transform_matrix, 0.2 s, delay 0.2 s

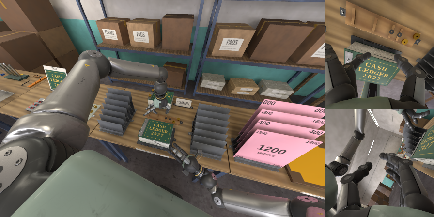R 344 69 192, 14 90 41, 42 32 -85, 32, tips 0 -27 146, 23 9 146, 0 23 147, -23 23 147. L 577 254 143, 0 1 -100, 42 -91 -1, 55, tips 0 44 145, 23 -103 129, 0 -29 146, -23 -102 129. Base. Camera 127 33 751, 60 27 -75, 41 -91 0
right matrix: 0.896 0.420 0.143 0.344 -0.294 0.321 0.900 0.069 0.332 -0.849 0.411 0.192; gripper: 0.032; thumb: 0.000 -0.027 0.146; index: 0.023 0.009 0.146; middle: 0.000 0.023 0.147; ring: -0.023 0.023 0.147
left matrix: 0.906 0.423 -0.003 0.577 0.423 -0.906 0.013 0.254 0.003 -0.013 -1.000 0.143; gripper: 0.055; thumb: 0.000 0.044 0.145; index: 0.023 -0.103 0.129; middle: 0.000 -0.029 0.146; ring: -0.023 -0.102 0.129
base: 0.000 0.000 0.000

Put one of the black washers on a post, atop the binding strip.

right index: 0.023 0.008 0.146; middle: 0.000 0.023 0.146
left matrix: 0.865 0.503 -0.001 0.620 0.503 -0.865 0.009 0.230 0.004 -0.008 -1.000 0.143; gripper: 0.033; thumb: 0.000 0.028 0.145; middle: 0.000 -0.022 0.146; ring: -0.023 -0.103 0.129
